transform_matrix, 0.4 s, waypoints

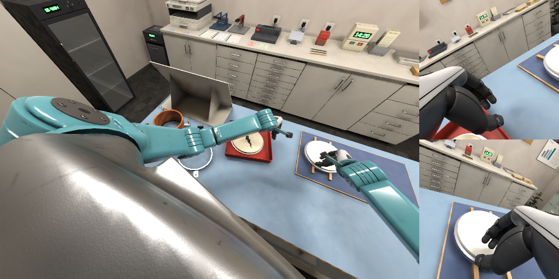R 610 -128 73, 16 28 -95, 97 -23 9, 22, tips 15 28 124, 21 65 125, 4 65 125. L 610 83 73, 15 -28 -95, -97 -22 -9, 22, tips 15 -28 125, 21 -65 125, 4 -65 126. Base. Camera 96 47 614, 42 38 -82, 67 -74 0
right matrix: 0.195 0.968 0.156 0.610 0.931 -0.233 0.279 -0.128 0.307 0.091 -0.947 0.073; gripper: 0.022; thumb: 0.015 0.028 0.124; index: 0.021 0.065 0.125; middle: 0.004 0.065 0.125
left matrix: 0.187 -0.971 0.151 0.610 -0.934 -0.224 -0.280 0.083 0.305 -0.088 -0.948 0.073; gripper: 0.022; thumb: 0.015 -0.028 0.125; index: 0.021 -0.065 0.125; middle: 0.004 -0.065 0.126
base: 0.000 0.000 0.000

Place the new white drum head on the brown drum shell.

right matrix: 0.195 0.968 0.155 0.610 0.932 -0.233 0.278 -0.128 0.306 0.090 -0.948 0.073; thumb: 0.016 0.028 0.125; middle: 0.004 0.066 0.125
left matrix: 0.188 -0.971 0.151 0.610 -0.933 -0.224 -0.280 0.084 0.306 -0.088 -0.948 0.072; thumb: 0.015 -0.029 0.125; index: 0.021 -0.065 0.126; middle: 0.004 -0.065 0.125
base: 0.019 -0.072 -0.046
